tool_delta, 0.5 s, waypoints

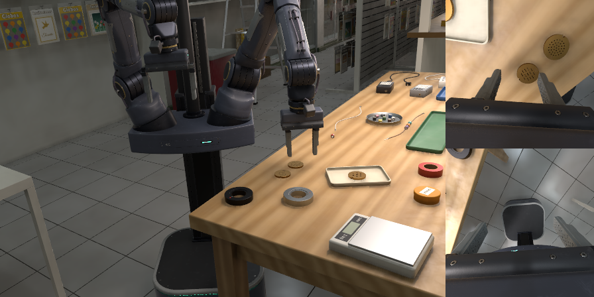R -161 258 1070, 0 100 0, -100 0 3, 110. L 187 445 1061, 0 100 0, -100 0 3, 60. Camera 495, -3 37 93, 100 9 0

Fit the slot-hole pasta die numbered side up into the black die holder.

R500500500500500500500 L489517512500500500500
